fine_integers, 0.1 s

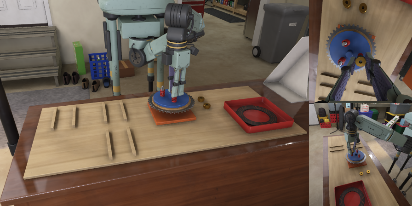R 778 4 126, 0 0 -100, 96 28 0, 25. Base. Camera 1520 -257 520, -84 21 -50, 24 97 1
77819,356,12600,18881,25066,51,2493,0,0,0

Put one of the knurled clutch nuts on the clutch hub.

77794,380,12511,24660,19402,33,1624,-9,-16,2
